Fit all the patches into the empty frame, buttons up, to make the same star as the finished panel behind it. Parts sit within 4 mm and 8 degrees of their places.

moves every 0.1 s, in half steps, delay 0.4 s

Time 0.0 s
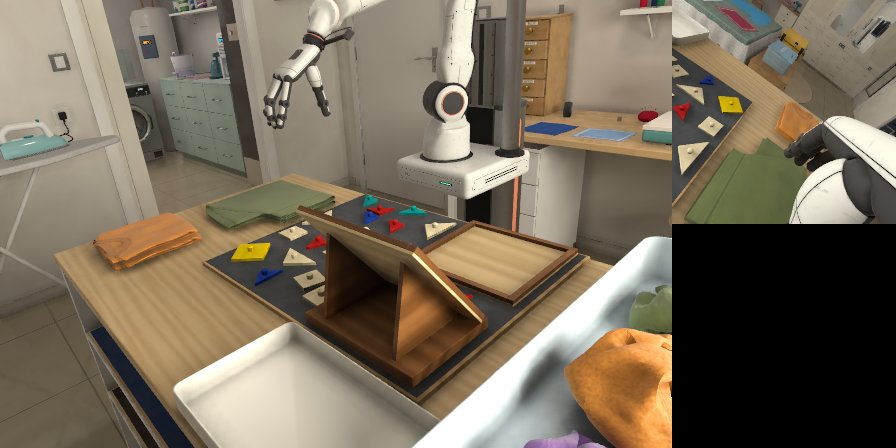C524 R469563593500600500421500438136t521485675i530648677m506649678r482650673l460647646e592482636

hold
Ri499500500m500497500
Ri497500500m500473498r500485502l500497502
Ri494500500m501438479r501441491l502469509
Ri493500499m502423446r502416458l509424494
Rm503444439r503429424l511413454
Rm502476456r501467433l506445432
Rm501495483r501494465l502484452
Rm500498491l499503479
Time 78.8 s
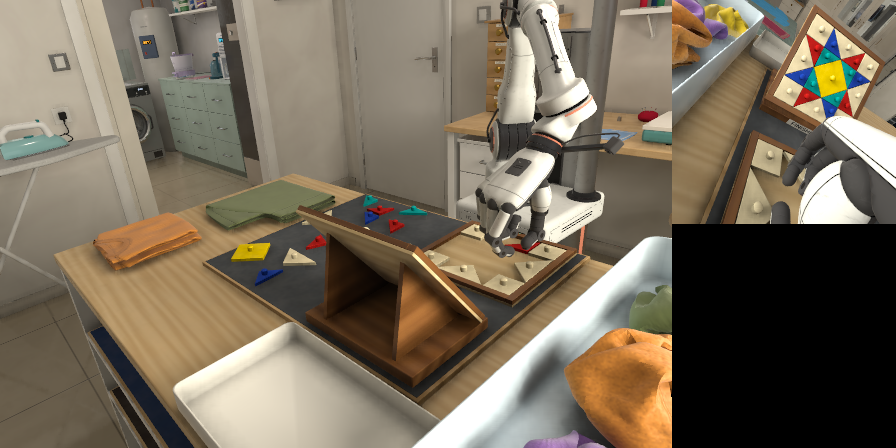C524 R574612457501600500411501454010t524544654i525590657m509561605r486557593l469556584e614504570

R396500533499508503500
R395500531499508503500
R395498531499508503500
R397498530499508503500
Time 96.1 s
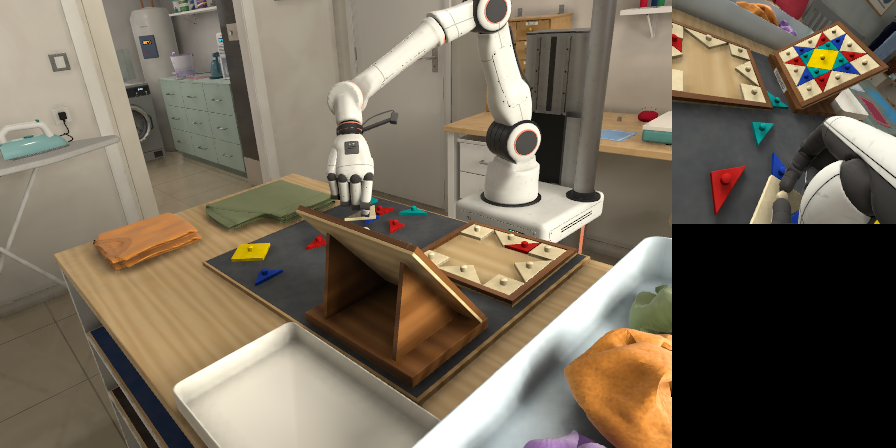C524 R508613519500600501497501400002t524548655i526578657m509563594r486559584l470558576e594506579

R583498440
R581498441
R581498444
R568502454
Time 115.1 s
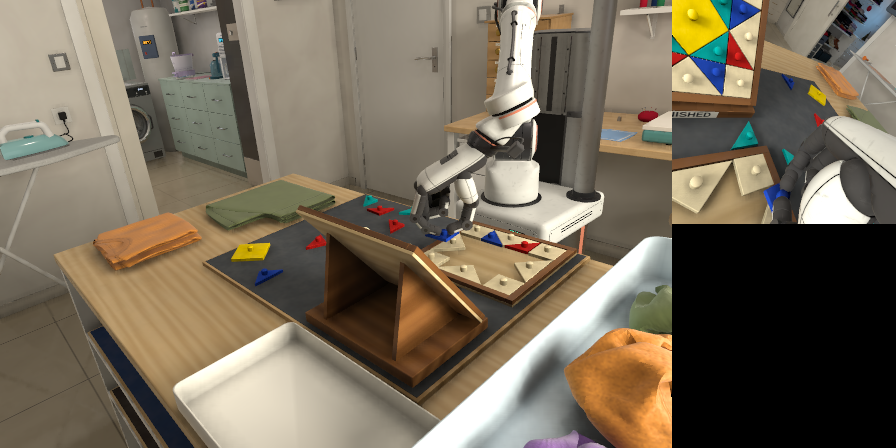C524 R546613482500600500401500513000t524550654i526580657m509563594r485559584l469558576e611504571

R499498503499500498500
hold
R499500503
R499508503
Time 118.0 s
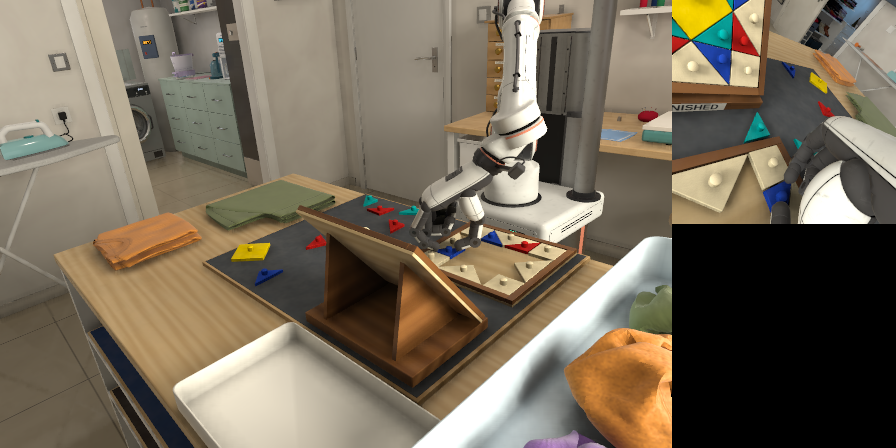C524 R548620479501600500402501519013t524544654i524594656m509562604r486559591l470555584e609506564

R419492536500530500500
R403498540500536500500
R398500544501536502500
R398500544501536502500
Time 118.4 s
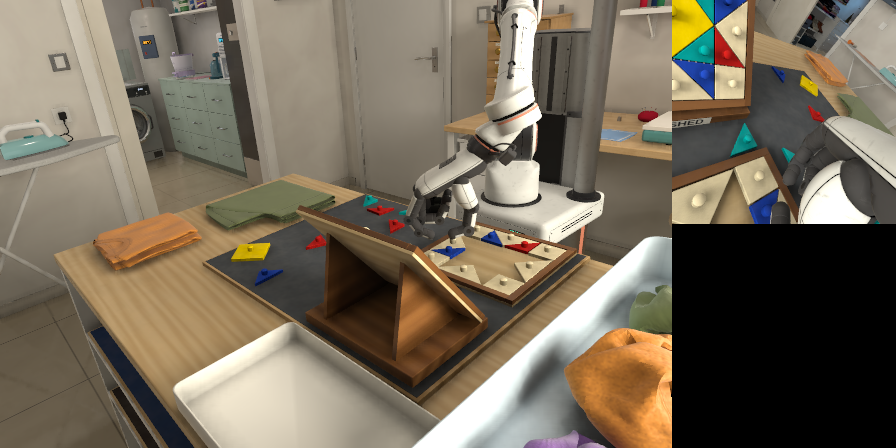C524 R543613481501600500403501525011t524544654i524591657m508562605r486558593l469555584e609506566

R398500544501536502500
R401498544501536502500
R401498544502536503500
R399500543502536503500
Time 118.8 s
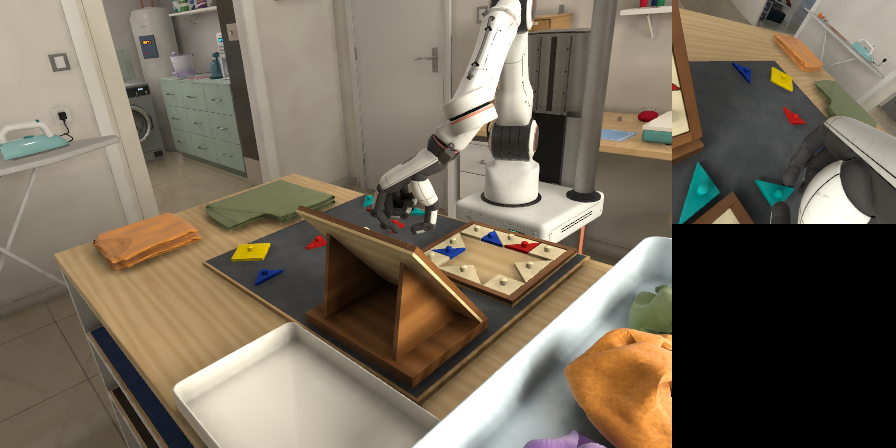C524 R524612489502600500412502547011t524544654i524591657m508562605r486557594l469555584e602508561

R401500542501536502500
R407506540501534502500
R423516535501528502500
R447524525499518503500
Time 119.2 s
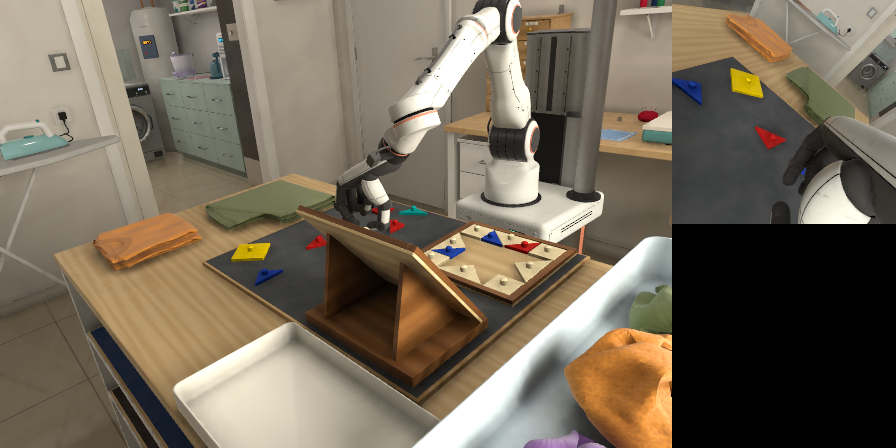C524 R502612498501600500428501570011t524544654i524591657m508562605r486557594l469555584e591513555

R467524515499512503500
R484518508
R495508503501502502500
hold
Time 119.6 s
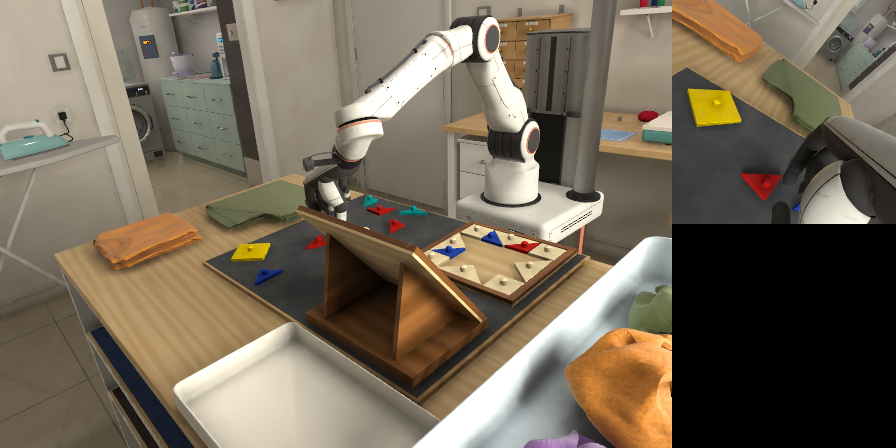C524 R482614507502600500448501585011t524544654i524591657m508562605r486557594l469555584e576522549

R503498501
hold
R501504502t500504500i501494499
R503510501
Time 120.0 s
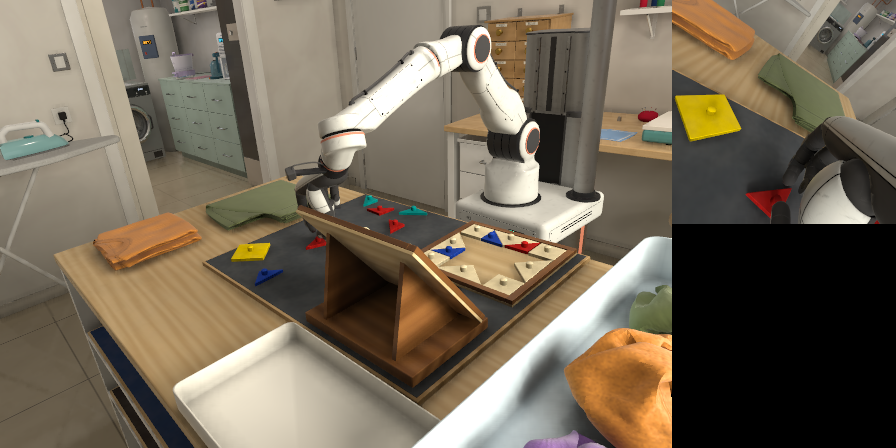C524 R477618509501600500453501588011t524544654i524591657m508562605r486557594l469555584e572525547

R503516498
R503516498t500503500i500495500
R503512501501500502500
Rt500502500i500495500
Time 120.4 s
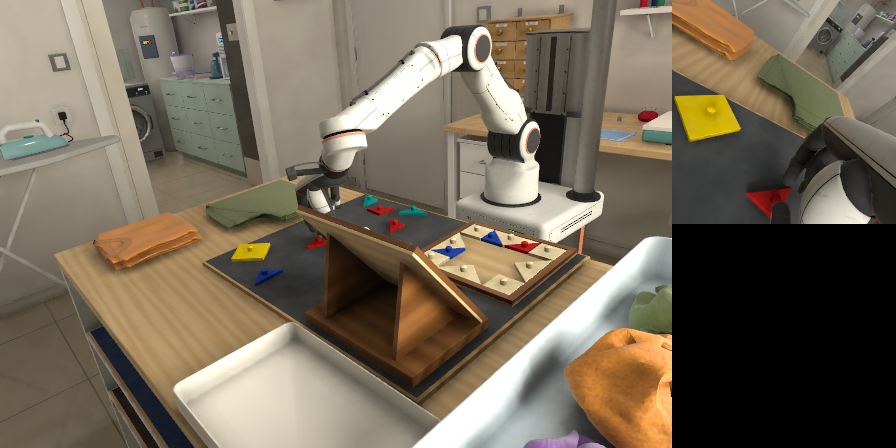C524 R477618509501600500453500588010t524544654i525590657m508562605r486557594l469555584e572525547

R501500502t500503500i500495500
Rt500503500i500495500
Rt500500499i500499499l501500500
Rt501502498i501498498m500500497r500500497l501501497
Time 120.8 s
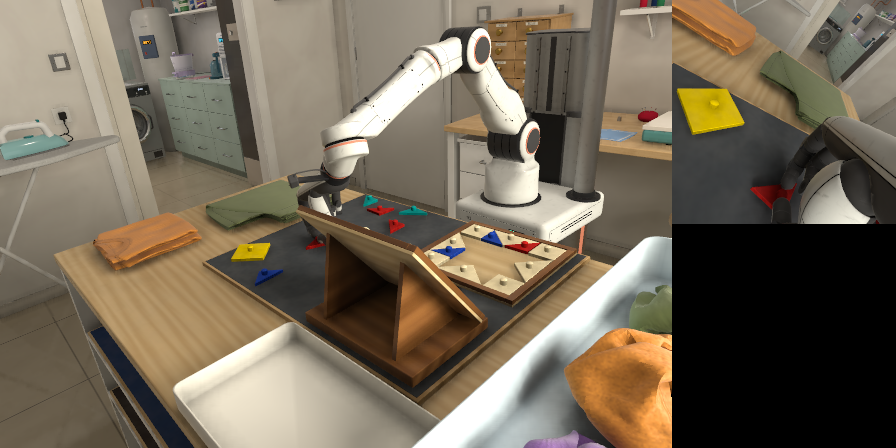C524 R478622508500600500453500588002t524549655i525584657m508562605r486557594l469555584e572526547

Rm500500495r500500496l501501496
R501494502t501503499i501496499r500500496
R501486502i500497499m500500495r500500496l501501496
R503476501m500500496r500500496
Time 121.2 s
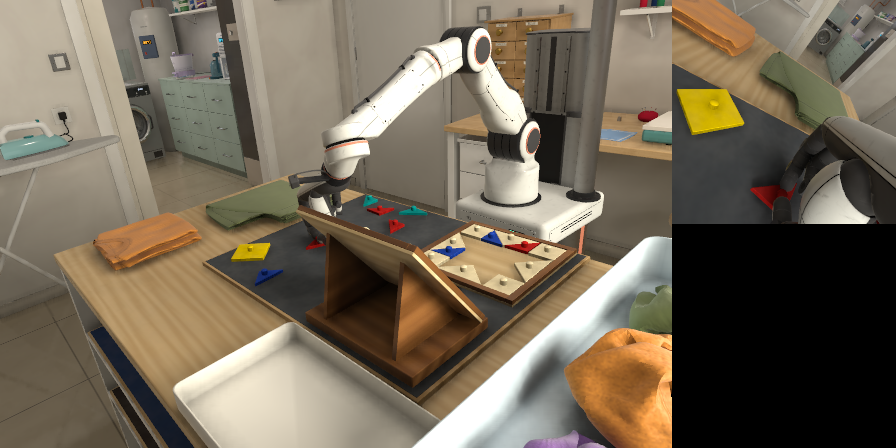C524 R478622508500600501453499588001t524549655i526581657m509562605r486557593l470555584e572526547

R507468500m500500496r500501496l500501497
R521464499500498500500m500501496r500501497l500501498
R539464495500494500500
R564472489500492500500
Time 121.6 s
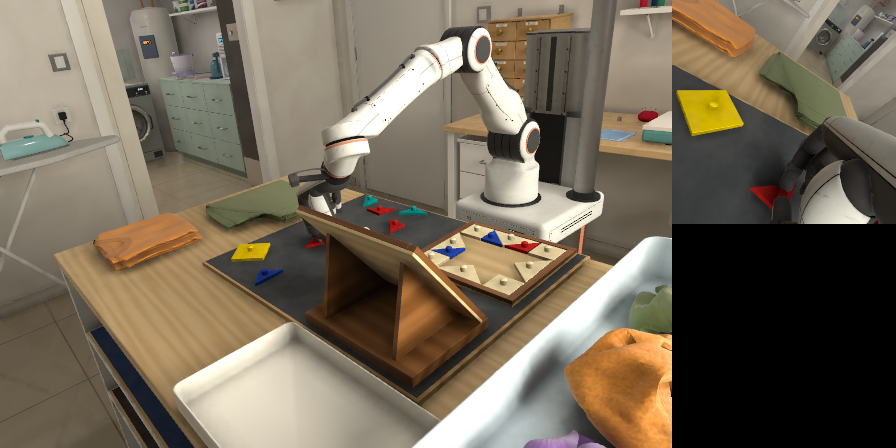C524 R478620508500600501453499588000t525550654i526580657m509562599r486557588l470557579e572526547

R588486484500488500500t500503499r500501499
R603496481499486498500
R605498480499486498500
R603498481499488498500
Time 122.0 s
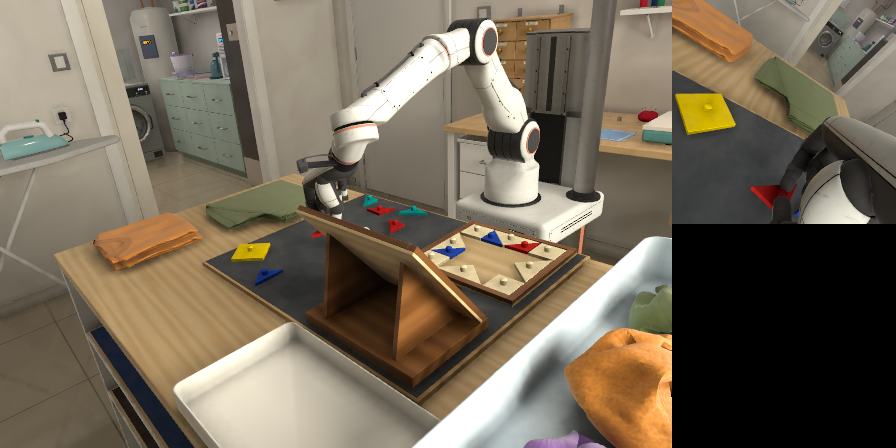C524 R484613507500600500450500587001t525550654i526580656m509563594r486558585l469558577e576522549

R608500481501488497500
R606498482501486497500
R605498480501486497500
R603498481501488497500
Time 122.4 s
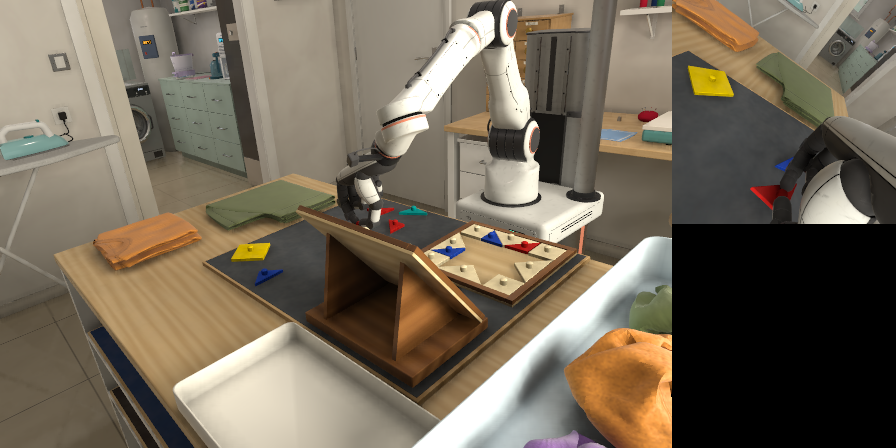C524 R505612503499600500442500581000t525550654i526581656m509563594r486559584l469558577e589514554

R605498480501488497500
R606498482501486497500
R605498480501486497500
R599502482498488497500
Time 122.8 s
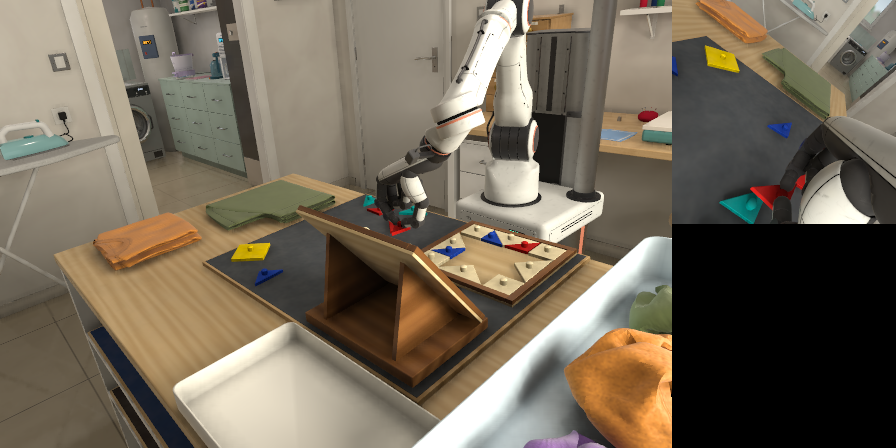C524 R528612498499600500434499575000t524550654i526581656m509563594r486559584l469558577e600509559

R581506486498490497500
R558508491500492496500
R536512494
R518510496501498497500
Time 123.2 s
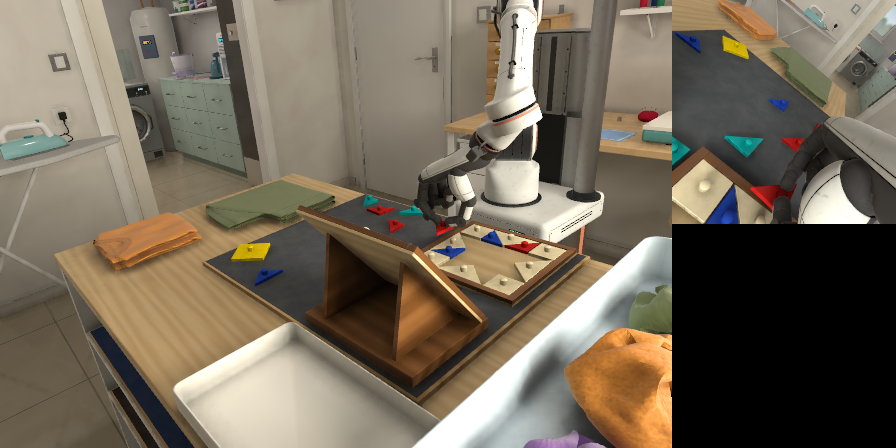C524 R551612493499600500427499568000t524550654i526581656m509563594r486559584l469558576e608506564

hold
hold
hold
hold
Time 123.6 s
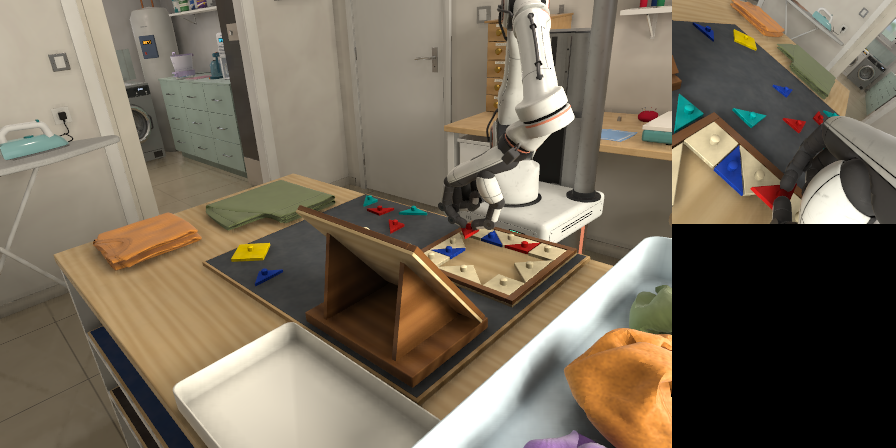C524 R562615491500600500424500564000t524550654i526581656m509563594r486559584l469558576e612506565

R502508499497498499500
R503518498497496499500
R503522501
R499520503500498500500
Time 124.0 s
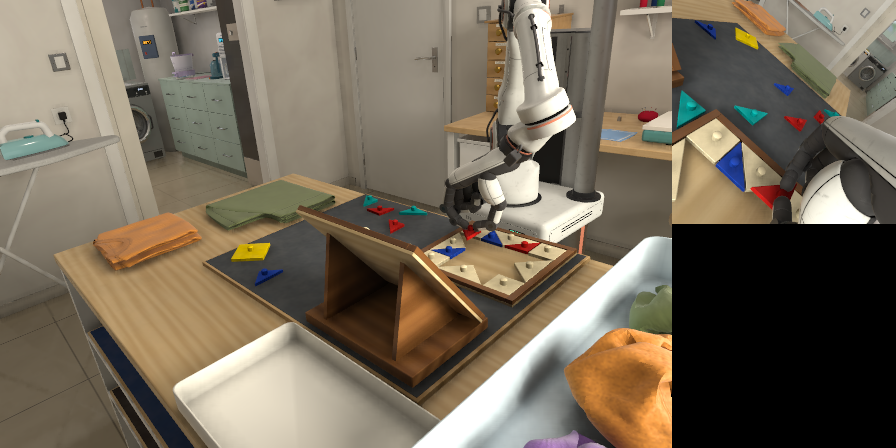C524 R563615491500600501423500564000t524550654i526581656m509563594r486559584l469558576e612506564

R496514509
R496508512
R496502509
hold
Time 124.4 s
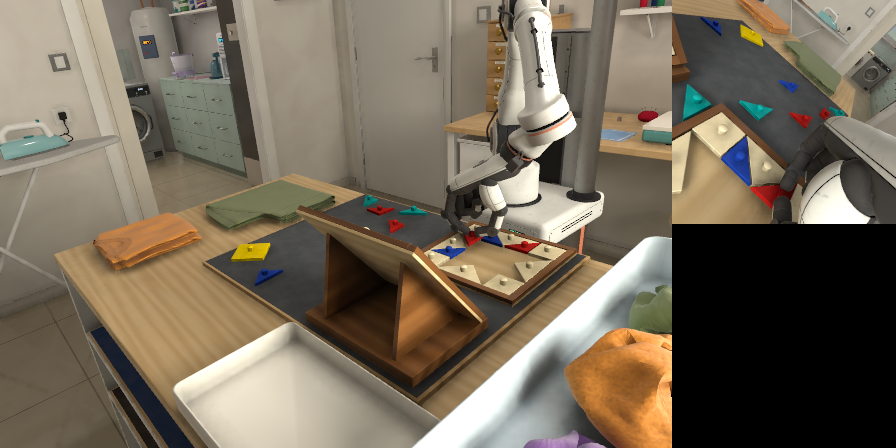C524 R563619490501600500422501563000t524550654i526581656m509563594r486559584l469558576e611506564

hold
Rt500502499i500498499
Rt500501500i500499500
R499498503t500499500i500501500
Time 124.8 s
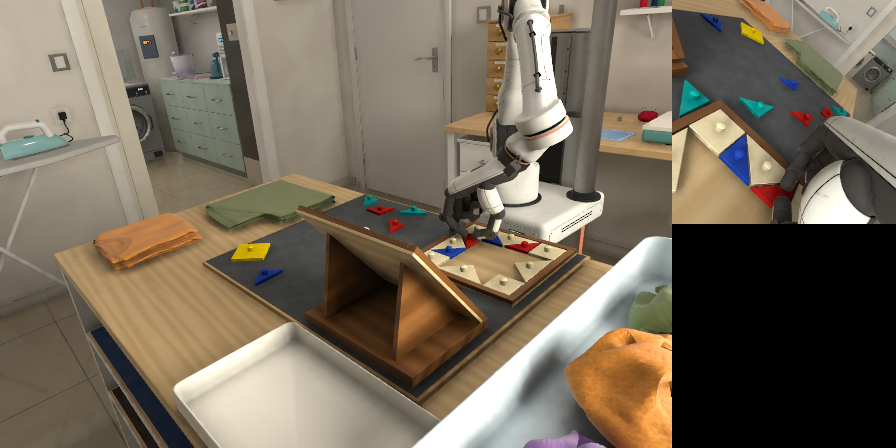C524 R563621492501600500422501562000t524550654i526580656m509563594r486559584l469558576e611506564

Rt500499500
Rt500498500i500502500
Rt500497500i500503500
Rt500494500i499507500m500500502r500500501l500499501
Rt500496500i499507500m500500503r500498504l500499502
Rm500499508r500497505
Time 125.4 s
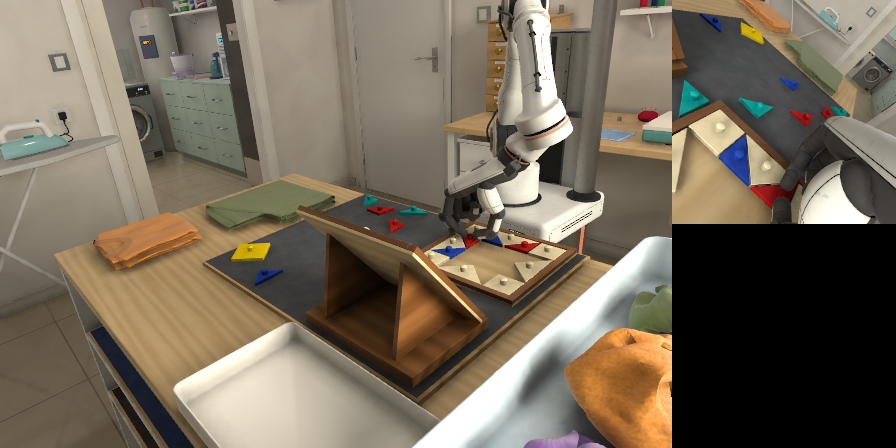C524 R563621492501600500422501562002t524549654i526582657m509563594r486559584l469558576e611506564

Rm500500503r500497505l500500502
R501496502m500500503r500500503l500500502
R499488503m500500503r500500503l500500502
R499480503m500500503l500500502
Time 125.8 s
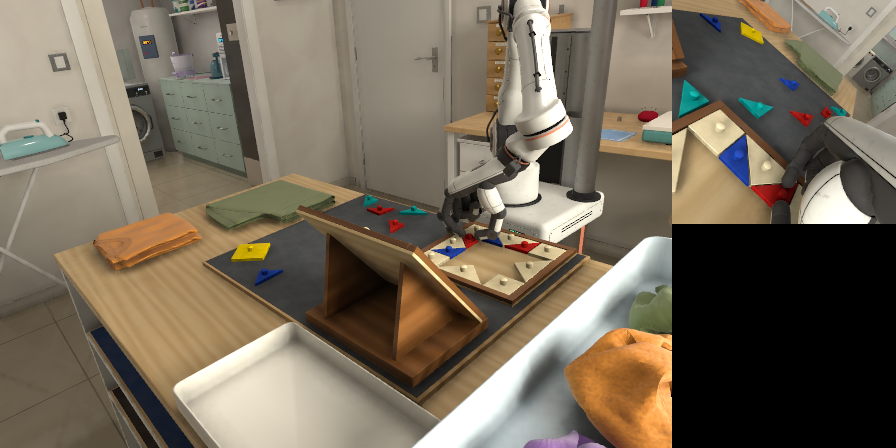C524 R563621492501600500422501562010t524544654i525588657m509563596r486558586l469557577e611506564

R494472506500502500500m500500503r500500502l500500502
R490466511500504500500m500500503r499501502l500500502
R478470521500508500500l501500502
R461478533500512500500m500500502r500501501
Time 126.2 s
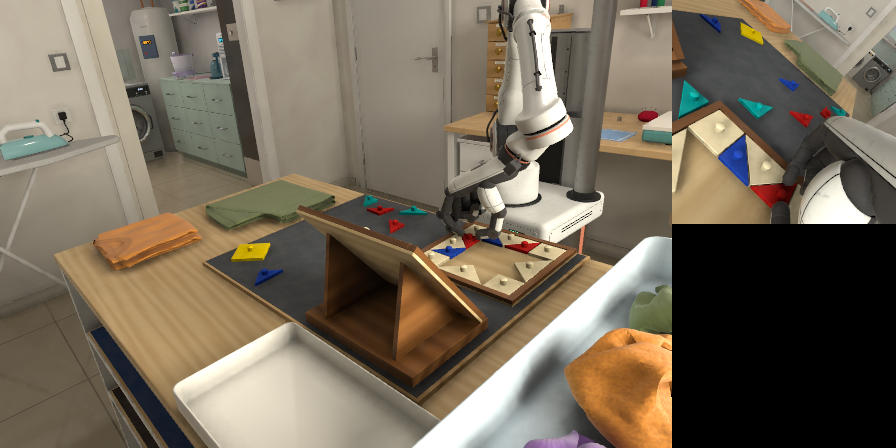C524 R563620492500600500422501562011t524543654i525590657m509562601r486556591l469557580e611506564

R440488548500518500500l501499501
R426494559500522500500
R420500565501524502500l500499501
R423500566501524502500
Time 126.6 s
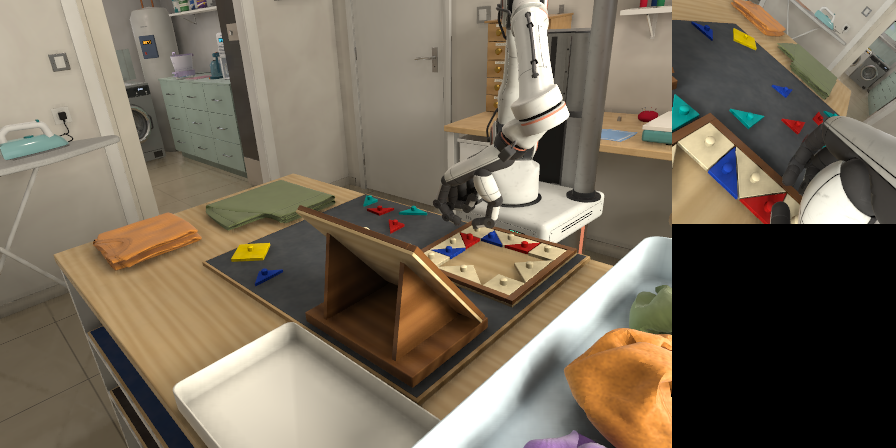C524 R560613494500600499424501565011t524543654i525590657m509562605r486557593l469557583e612505568

R421500567501524502500
R422502564501524502500
R435514554503520501500
R449522543504516502500
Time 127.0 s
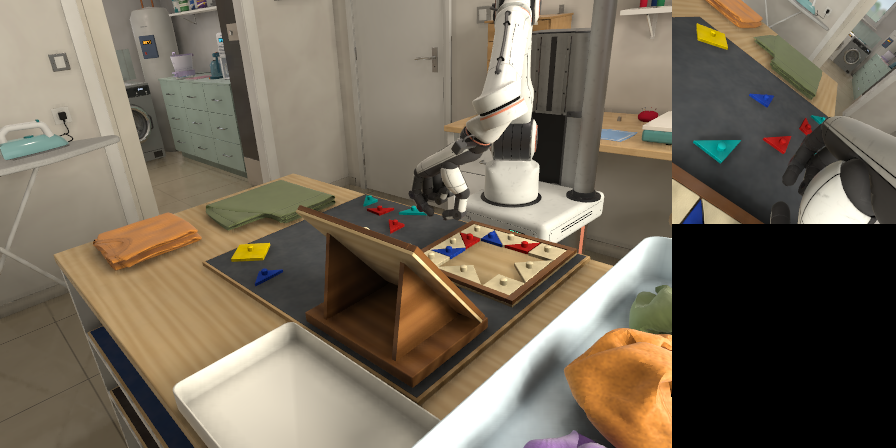C524 R546612506501600499434501575011t524543654i525590657m509562605r486557594l470556584e609505571

R467526530502510503500
R482524516501506502500
R493514507
hold
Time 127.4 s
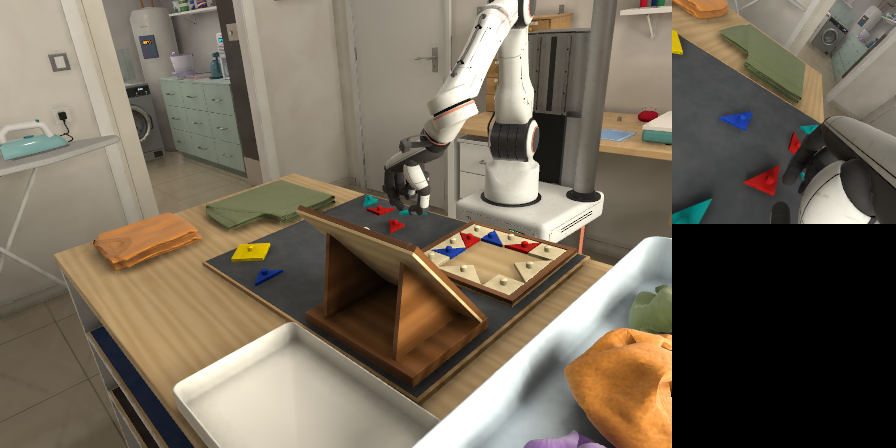C524 R530613519502600499448502585011t524543654i525590657m509562605r486557594l469556584e605505570

hold
hold
R501508502501500502500t500503500i500497500
R503516501t500505500i500495500
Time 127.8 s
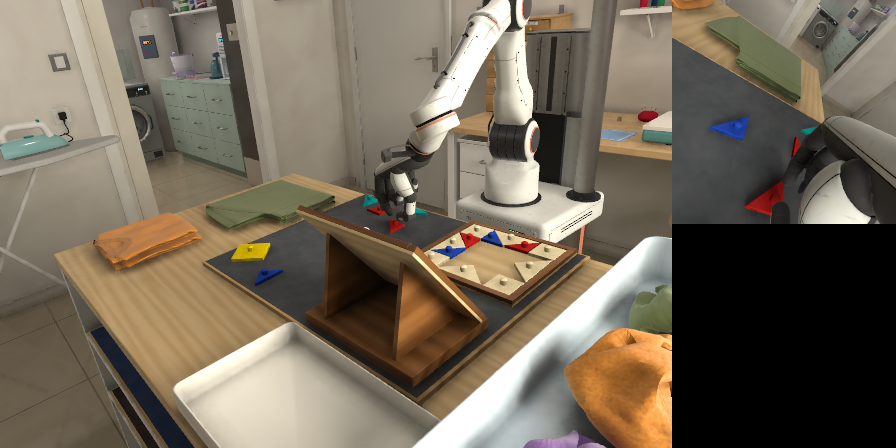C524 R525618523501600500453501588011t524543654i525590657m509562605r486557594l469556584e602506568

R502518499i500495500
R500514500t500503500i501495500
R501508502t500502500i501495500
R501502502t500502500i501495500
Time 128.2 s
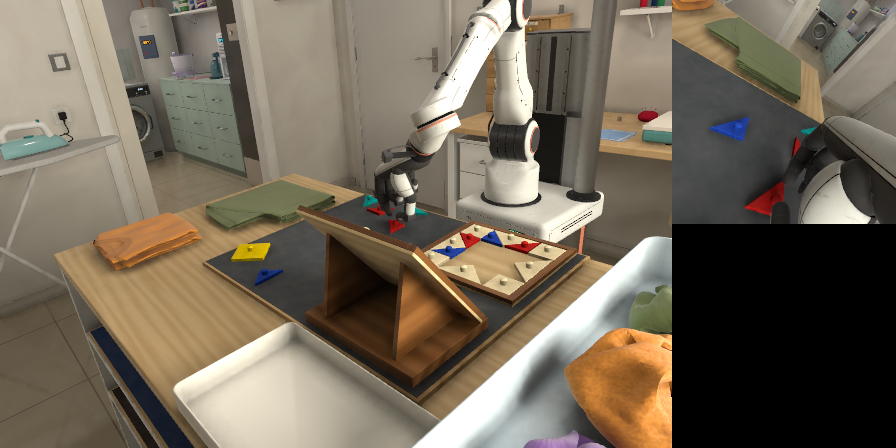C524 R525619523500600500453500588010t524544654i525590657m509562605r486557594l469556584e602506568

Rt500503500i500495500
Rt500498500i500495500
Rt500500499i500498498m500500499r500500499
Rt500502499i500498498m500500496r500500496l501500497
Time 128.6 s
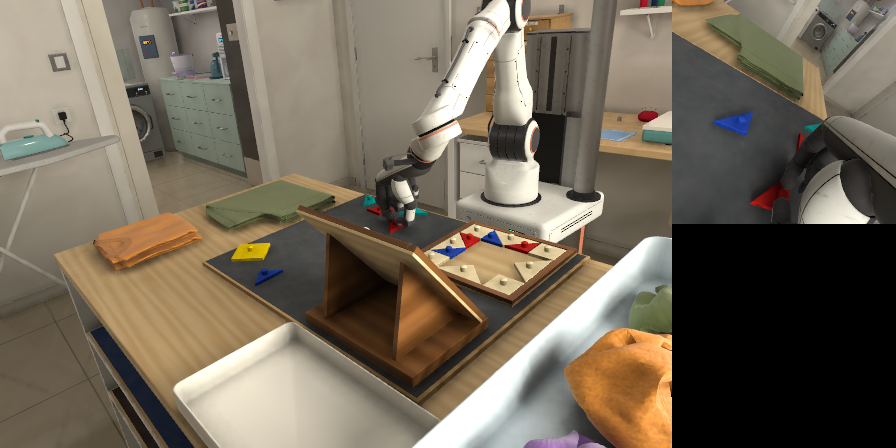C524 R525622523500600500453500588003t524549654i526584657m509562605r486557594l469556584e601507566

Rm500500495l501501496
R501490502t500505499i500497499m500500495r500500496
R501480502t501504499m500500495r500500496l500501497
R500470500500498500500m500500496r500500496l500501497
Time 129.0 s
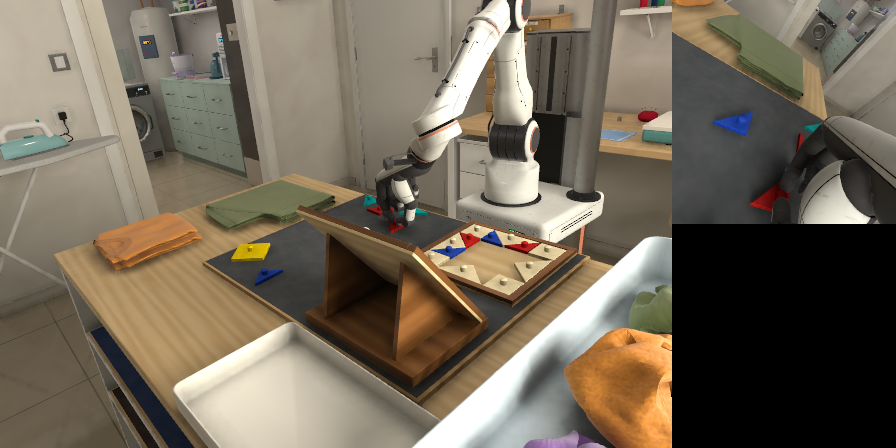C524 R525622523500600500453500588001t524548655i526580657m509562605r486557594l469556584e601507566

R502466496500496500500m500500496r500501496l500501497
R504464488500490500500
R509470480500482500500
R515482470500474500500m500501499r499502498l500500499
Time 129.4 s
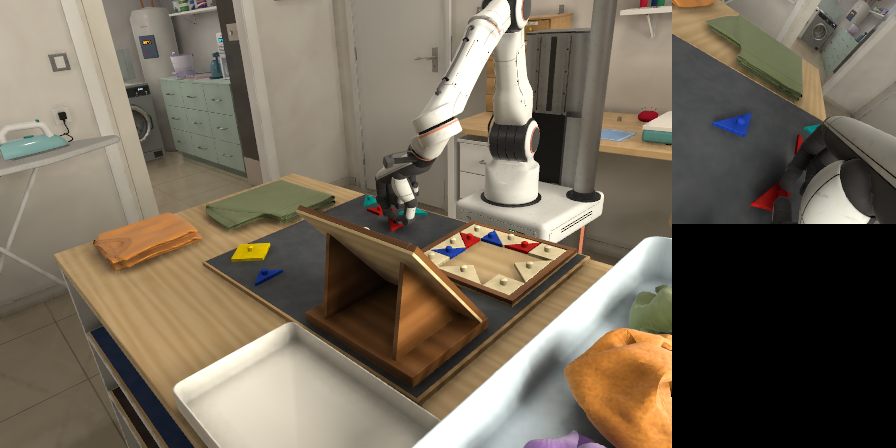C524 R525620523500600500452500588000t524550654i526580657m509562599r486557589l470557580e602506567

R518494461500468500500
R519500458500466500500
R519498458498464501500
R519498458497464499500
